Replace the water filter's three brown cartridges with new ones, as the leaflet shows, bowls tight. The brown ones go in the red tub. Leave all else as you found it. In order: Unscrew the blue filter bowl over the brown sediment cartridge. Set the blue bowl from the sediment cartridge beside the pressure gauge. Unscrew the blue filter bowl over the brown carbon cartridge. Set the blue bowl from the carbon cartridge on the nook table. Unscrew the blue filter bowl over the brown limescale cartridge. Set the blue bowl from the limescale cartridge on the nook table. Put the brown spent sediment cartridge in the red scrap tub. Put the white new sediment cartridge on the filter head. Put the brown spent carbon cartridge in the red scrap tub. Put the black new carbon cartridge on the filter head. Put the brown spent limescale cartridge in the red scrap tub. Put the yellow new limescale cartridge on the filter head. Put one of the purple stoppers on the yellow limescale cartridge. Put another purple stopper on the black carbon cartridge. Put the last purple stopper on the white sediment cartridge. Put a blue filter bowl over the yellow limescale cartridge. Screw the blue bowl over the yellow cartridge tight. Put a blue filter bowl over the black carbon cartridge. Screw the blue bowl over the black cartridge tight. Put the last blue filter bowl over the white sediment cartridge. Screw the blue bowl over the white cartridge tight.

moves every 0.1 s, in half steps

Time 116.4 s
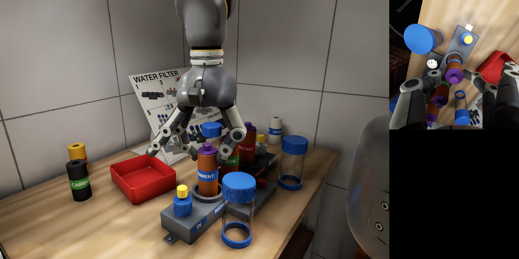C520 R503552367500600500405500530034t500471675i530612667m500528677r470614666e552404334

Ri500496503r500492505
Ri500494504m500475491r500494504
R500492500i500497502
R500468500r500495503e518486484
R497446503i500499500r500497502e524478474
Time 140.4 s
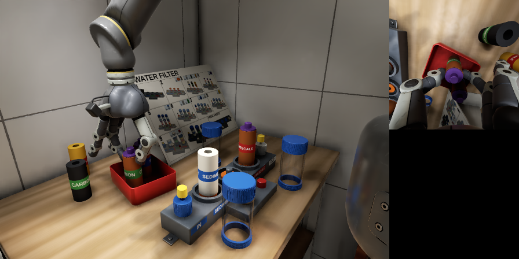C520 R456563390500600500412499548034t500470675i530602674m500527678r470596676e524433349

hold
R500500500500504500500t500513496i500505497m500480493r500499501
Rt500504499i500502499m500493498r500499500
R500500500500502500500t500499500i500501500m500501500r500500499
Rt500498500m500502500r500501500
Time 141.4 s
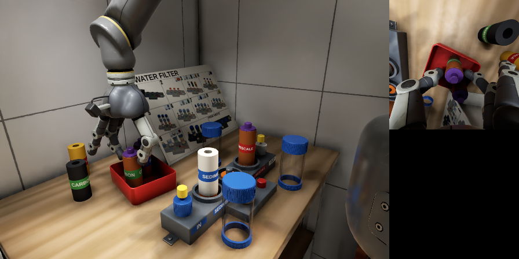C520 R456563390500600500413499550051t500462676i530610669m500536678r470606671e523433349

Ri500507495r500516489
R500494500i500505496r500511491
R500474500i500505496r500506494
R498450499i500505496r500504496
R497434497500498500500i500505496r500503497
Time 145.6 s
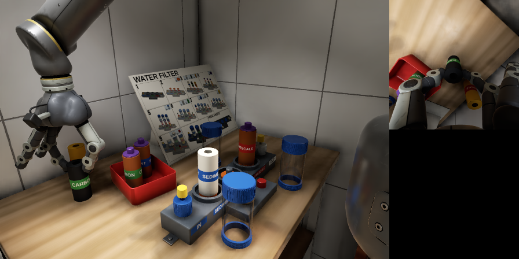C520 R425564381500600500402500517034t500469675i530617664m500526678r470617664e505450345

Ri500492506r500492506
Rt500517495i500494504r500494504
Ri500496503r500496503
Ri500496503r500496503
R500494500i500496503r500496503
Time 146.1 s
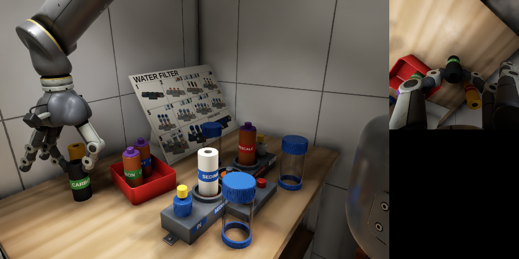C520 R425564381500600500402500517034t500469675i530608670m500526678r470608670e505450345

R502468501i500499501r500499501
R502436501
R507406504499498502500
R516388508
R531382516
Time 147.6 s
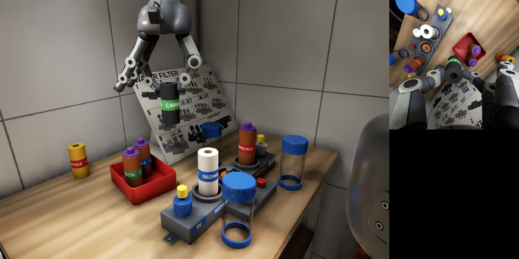C520 R485521393499600500401499514034t500469675i530607671m500526678r470607671e550406336

R615546489
R608558483
R597566477500498497500
R581570471
R563566471
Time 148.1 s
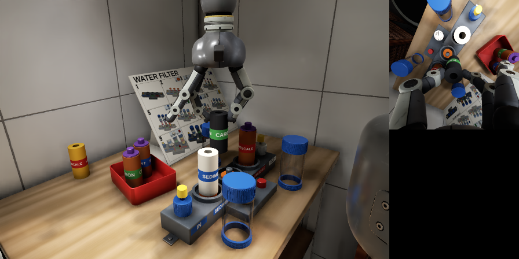C520 R512539387500600500401500513034t500469675i530607671m500526678r470607671e560402333

R542550478500500500500
R526532485
R512516492
hold
R500500500
hold
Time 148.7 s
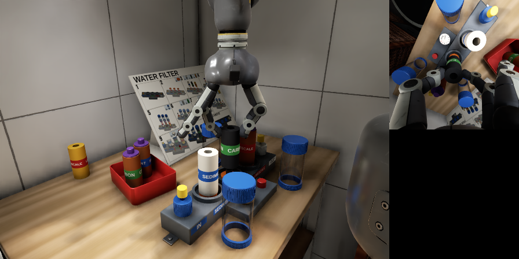C520 R517545384500600500401500514034t500469675i530607671m500526678r470607671e562403335

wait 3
R500500500
R498504499
R498508499502500501500
R500510500
R501510498
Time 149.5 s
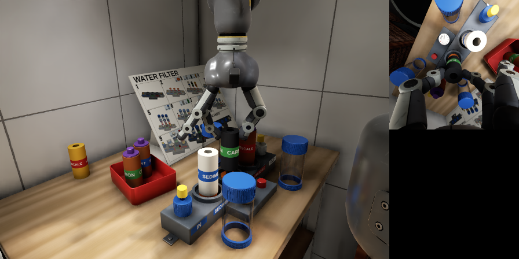C520 R516547384500600501401500514034t500469675i530607671m500526678r470607671e561403336

R501512498
R500512500
R500510500
R500510500
R500510500
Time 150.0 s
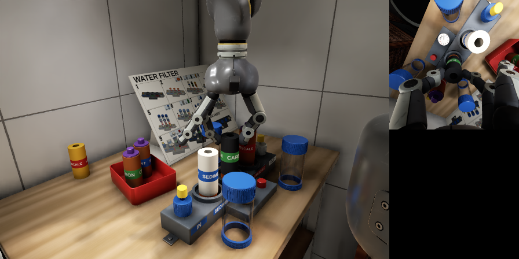C520 R516550384500600501401500514034t500469675i530607671m500526678r470607671e561405337

R500510500
R500508500
hold
R500500500
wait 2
R500500500500502500500t500511497i500501499m500484495r500501499
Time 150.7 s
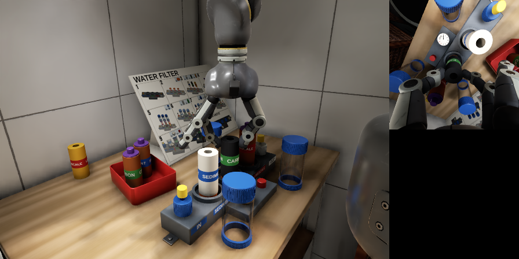C520 R516552384500600501401500514034t500469675i530607671m500526678r470607671e560406339

R500500500500504500500t500502500i500501500m500497500r500501500
Rt500499500m500501500
Rt500497500i500501499m500502500r500501499
Rt500496500m500503500
Rt500494500i500503498m500507500r500503498
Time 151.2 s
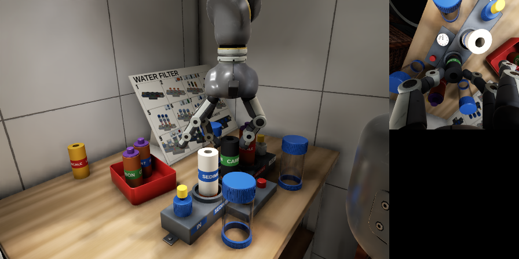C520 R516552384500600501401500515040t500466675i530606671m500529678r470606671e560406339

Rt500493500i500511493m500509500r500511493
Rt500496500i500514490m500507500r500514490
Ri500513490r500513490
Ri500509493r500509493
R500496500i500505496r500505496
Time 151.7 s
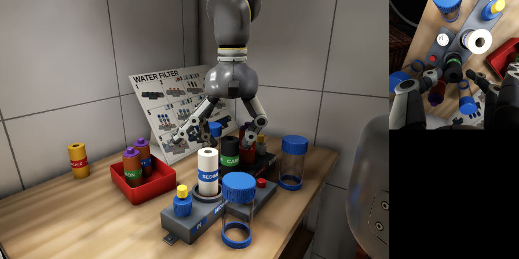C520 R516552384500600501401500515054t500461675i530621660m500538678r470621660e560406339

R500474500
R500448500500506500500i500502498r500502498
R504426501500532500500i500502498r500502498
R509416508500560500500
R518424522497580500500i500503497r500503497
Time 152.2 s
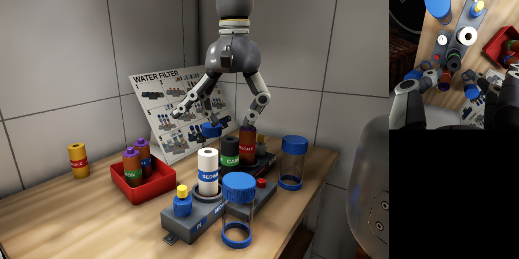C520 R517537384500600501408499539054t500461675i530622659m500538678r470622659e562399328

R526444534497590500500
R536474545498598499500
R540500549498598499500
R539522547500588500500
R532536540500576500500
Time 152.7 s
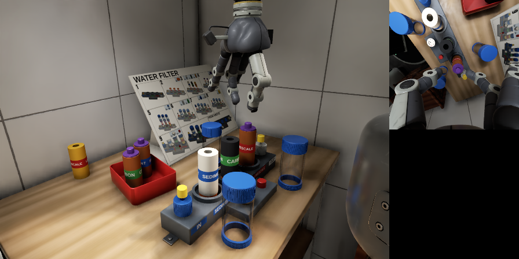C520 R527531396500600500473500596054t500461675i530622659m500538678r470622659e560399328

R522538526500554500500r500504496
R513532516502532501500e499514523
R506518508503516500500e504508511
R504506501i500504496
R500500500500500500500
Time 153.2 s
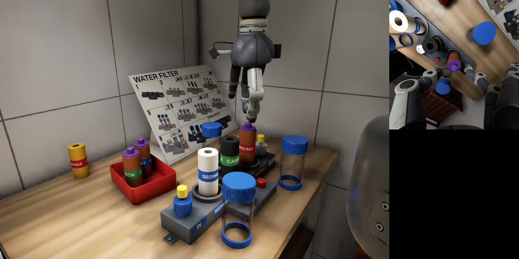C520 R531538400500600500503500600054t500461675i530622659m500538678r470622659e560402333

hold
hold
hold
hold
R500522500
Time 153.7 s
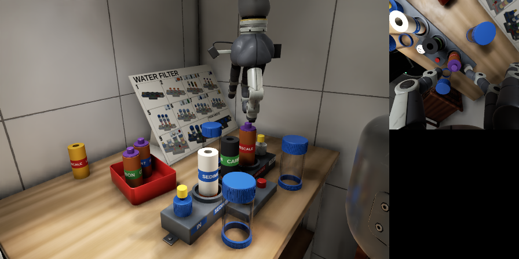C520 R530538400500600500503500600054t500461675i530622659m500538678r470622659e560402333

R500546500
R500554500
R500550500
R500536500
R500522500
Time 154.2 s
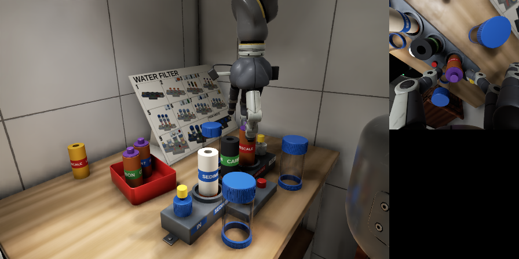C520 R530551400500600500503500600054t500461675i530622659m500538678r470622659e558408340

R500510500
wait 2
Rt500504501i500502498m500495500r500502498
hold
Rt500505500m500495500
Rt500505500i500503497m500494500r500503497
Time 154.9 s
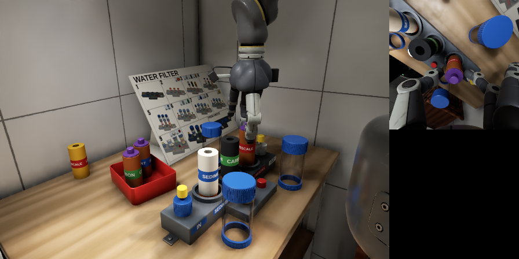C520 R530552400500600500503500600046t500464676i530621660m500534678r470621660e558408341

Rt500506500m500494500
Rt500505500m500494500
Rt500501500m500499500
Rt500506498i500503498m500489497r500503498
Rt500513496i500499501m500479493r500499501
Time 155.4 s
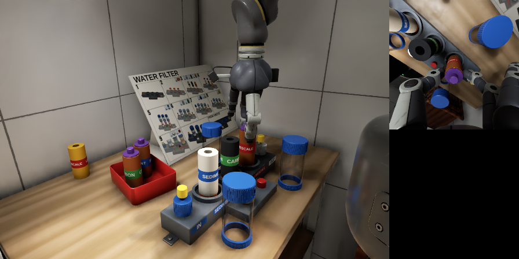C520 R530552400500600500503500600037t500468676i530622660m500529678r470622660e558408341

Rt500518494i500495504m500472489r500495504
Ri500492506m500474490r500492506
Rt500518494i500492506m500473490r500492506
Ri500492506r500492506
Ri500492505r500492505
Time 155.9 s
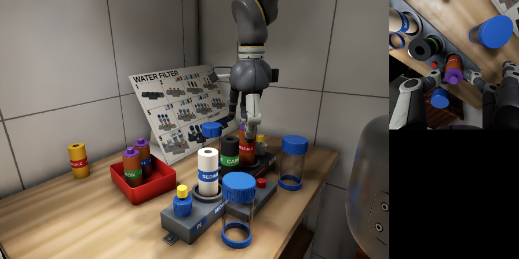C520 R530552400500600500503500600035t500469675i530611668m500528678r470611668e558408341

Ri500492505r500492505
R501496498
R501474498i500494503r500494503
R500446500
R496420499500502500500i500495503r500495503
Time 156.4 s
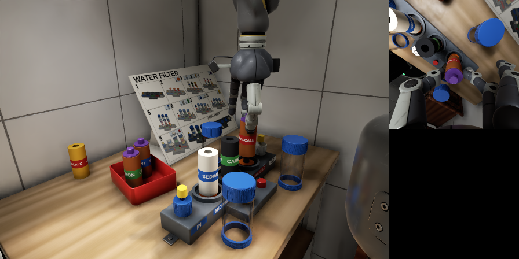C520 R530544400500600500503500600035t500469675i530601673m500528678r470601673e559406338

R488400498500506500500i500495502r500495502
R471394494500510500500
R451400490498512499500
R425424484498514499500i500497501r500497501
R402452481498514499500
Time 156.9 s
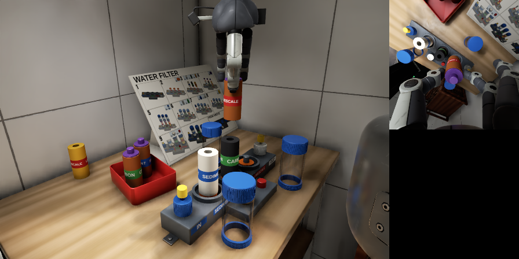C520 R517519398500600500515500599035t500469675i530596676m500528678r470596676e557397324

R387482477498516499500
R381508477500518500500
R386534478500518500500
R393554479499516502500
R406574482500516503500
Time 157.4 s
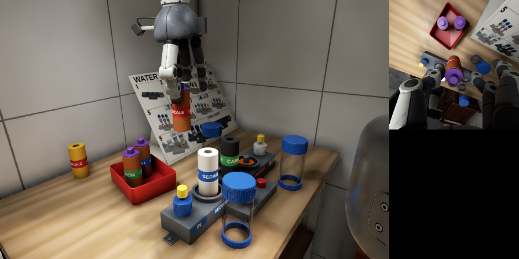C520 R486526392501600499531500595035t500469675i530595676m500528678r470595676e542403328

R420588483502514501500
R439588486502510501500
R455582491500508503500
R473562495500506503500e477532525
R486540499
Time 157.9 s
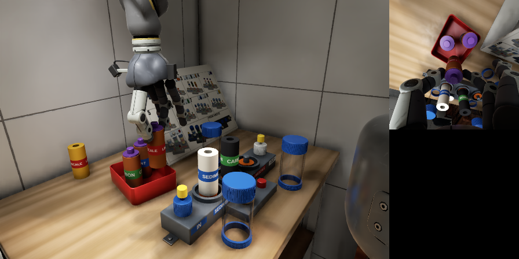C520 R472547389501600499539500592035t500469675i530595676m500528678r470595676e529416337

R494518501
hold
hold
hold
R500500500
hold
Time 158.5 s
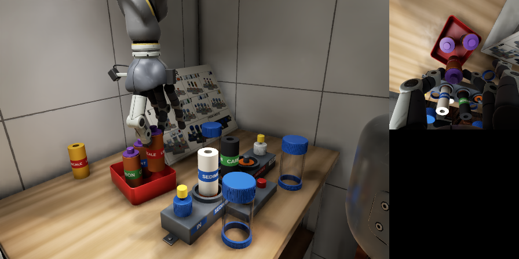C520 R471549389500600500538500592035t500469675i530595676m500528678r470595676e528417338

hold
hold
R500502500501502498500
R498508499
R498520499
R500532500
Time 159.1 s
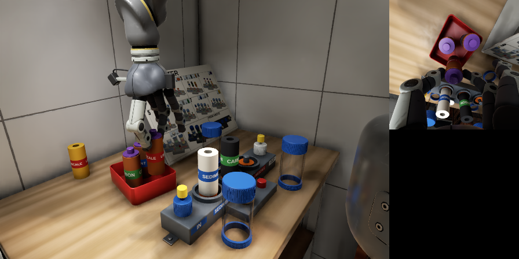C520 R471552389501600500539500592035t500469675i530595676m500528678r470595676e527418338

R501536498
R500536500
R500534500
R500534500
R501524498
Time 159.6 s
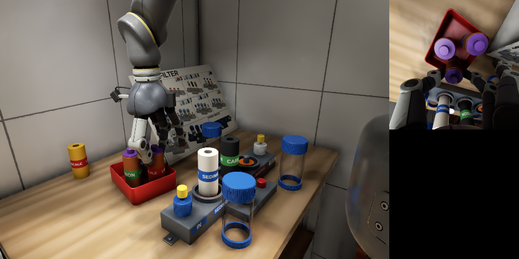C520 R471562389501600500539500592035t500469675i530595676m500528678r470595676e523423341

R501512498
R502502501502500501500
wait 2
R500500500
Rt500513496m500480493
R500500500500502500500t500504499m500493498
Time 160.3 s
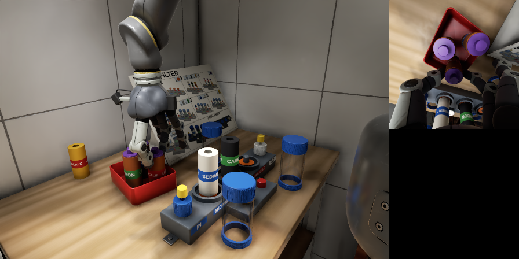C520 R471563389500600501539499592035t500469675i530595676m500528678r470595676e523424342

R500500500500504500500t500499500m500501500
Rt500498500m500502500
Rt500497500m500503500
Rt500496500m500503500
Rt500492500i500514493m500507500r500514493
Rt500494500i500517491r500517491
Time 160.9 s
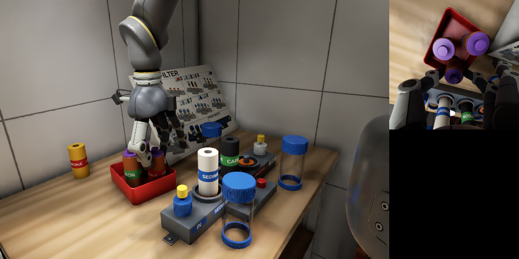C520 R471563389500600501541499591046t500464676i530597675m500533678r470597675e523424342

Ri500517490r500517490
Ri500516489r500516489
Ri500514490r500514490
R500496500i500510492r500510492
R500472500
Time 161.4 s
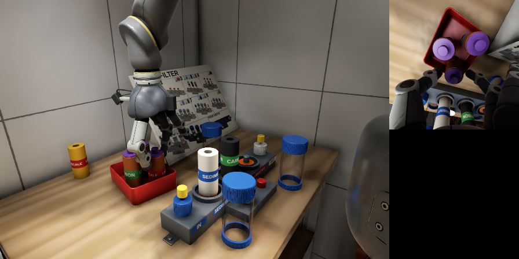C520 R471563389500600501541499591054t500460675i530623659m500538678r470623659e523424342

R500446500500498500500i500502498r500502498
R497426497500486500500i500504496r500504496
R491420495502468501500
R469422490503442503500i500505496
R445430485505418504500r500503497
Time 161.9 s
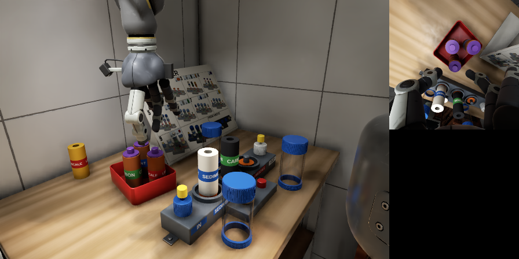C520 R468544388498600502516498599054t500460675i530622659m500538678r470621660e529414336

R426448488507404504500i500503497
R418468492509396502500
R416486498512394502500r500503497e488528527
R418496505513394503500
R423504512514394501500
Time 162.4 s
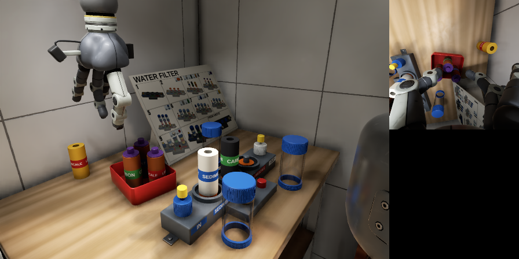C520 R446535387491599507426489567054t500460675i530625656m500538678r470620661e527419340

R422510516516394500500r500503497
R425516521517398498500
R431522526518400500500r500503497e478560533
R438528534520404498500r500503497e479566535
R444534539520408498500r500506494
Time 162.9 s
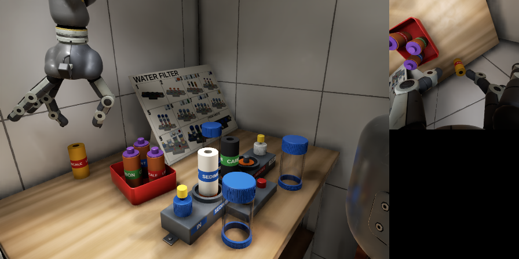C520 R426540394485598511404488473054t500460675i530625656m500538678r470618663e520435349

R446544543520414498500
R452554551521420497500
R466550547517436498500
R479540535513460500500
R489522522507480501500
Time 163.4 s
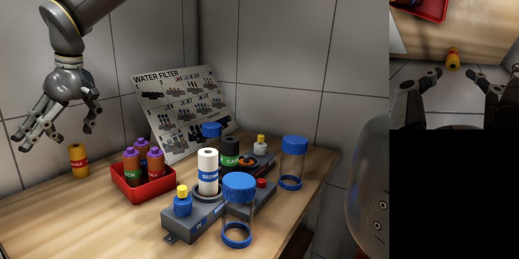C520 R415553406480597514441499419054t500460675i530625656m500538678r470619662e513455354

R495508509
R499502502502498501500
R500498500502500501500
R500498500
hold
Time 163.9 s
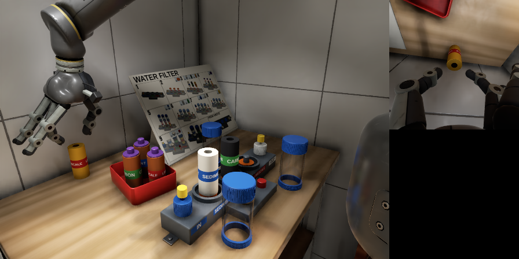C520 R414554407479597515444500417054t500460675i530625656m500538678r470619662e512456354

hold
hold
R500516500
R501532498
R500540497
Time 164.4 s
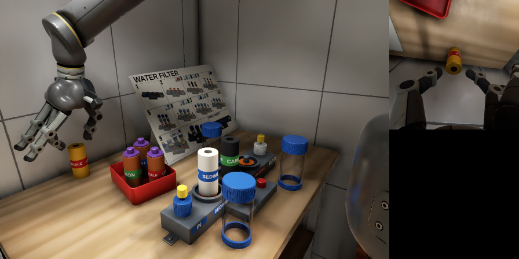C520 R414559407479597515444500417054t500460675i530625656m500538678r470619662e512458354

R500536500
R500528500
R502516501
hold
hold
R500500500
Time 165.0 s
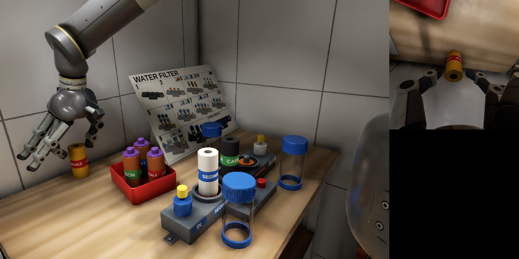C520 R414564407479597515444500417054t500460675i530625656m500538678r470619662e511462355

Rt500504500m500495500
hold
Rt500504500m500495500
Rt500504500m500495500
Rt500504500m500495500
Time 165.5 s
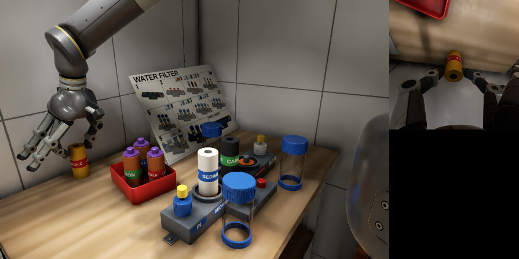C520 R414564407479597515444500417043t500465675i530625656m500531678r470619662e511462355

Rt500504500m500495500
Rt500504500m500495500
Rt500502500i500499501m500496499
Rt500508498i500494505m500486496r500503498
Rt500515496i500493506m500477492r500499501
Rt500517495i500493506m500475491r500495504
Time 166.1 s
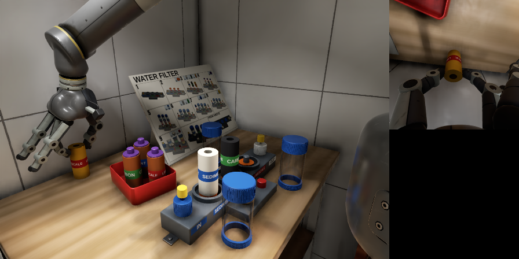C520 R414564407479597515444500417036t500467676i530621660m500527678r470620661e511462355

Rt500518495i500492506m500475491r500491506
Ri500492506m500474491r500492506
Ri500492506r500493505
Ri500492505r500492505
R500482500i500492505r500494504
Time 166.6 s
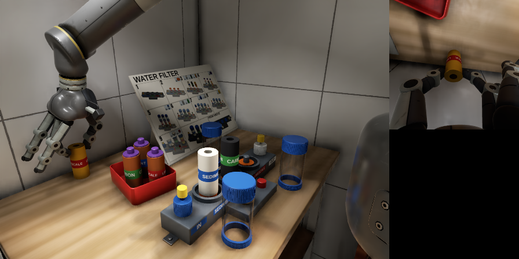C520 R414564407479597515444500417035t500468676i530610669m500527678r470608670e511462355

R503450500500502500500i500492505
R513416500500508500500i500492505r500496502
R530392499500514500500i500494503r500498501e537422497
R555392496500518500500
R585408495498522499500r500498501
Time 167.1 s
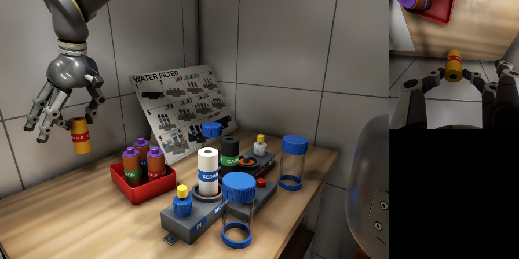C520 R420542406480596517436500423035t500468676i530599675m500527678r470603673e519444353

R607430493498524499500i500497501
R620450493498526499500
R627468491498528499500
R631482492498530499500i500498501r500498501
R631490492498530499500
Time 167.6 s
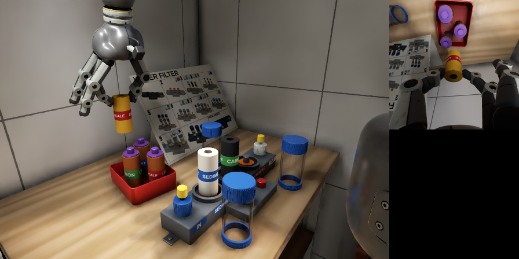C520 R453529404484596522419500442035t500468676i530596676m500527678r470601674e542418347

R631496492498530499500
R631504492498530499500
R630510493497530497500
R630514493497530497500e552468468
R630520493498530499500
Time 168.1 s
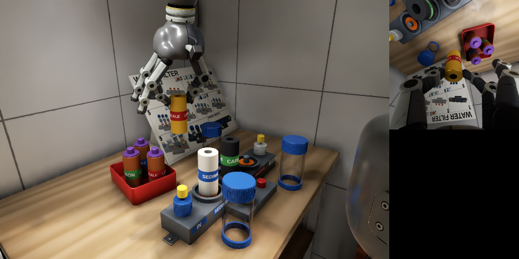C520 R490530402491596525405500468035t500468676i530595676m500527678r470600675e558404336

R627526494498528499500
R624534494498526499500
R614542493500522497500
R602544493501518498500
R579540495500514500500
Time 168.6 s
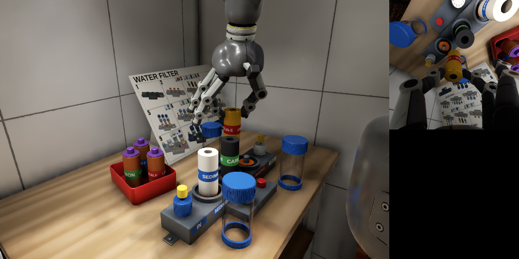C520 R523540400497596526400500490035t500468676i530595676m500527678r470600675e566400330

R554532498498508499500
R530520499500504497500
R511508499
hold
R500498500500500500500
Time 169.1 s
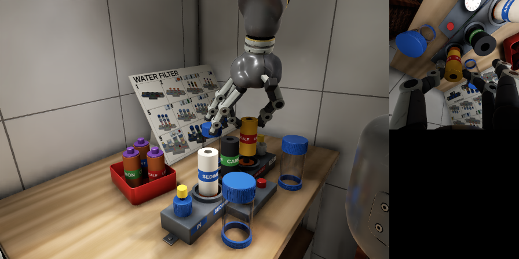C520 R531545399499597526400500495035t500468676i530595676m500527678r470599675e567401332

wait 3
R500500500
hold
hold
R498502499
R498506499
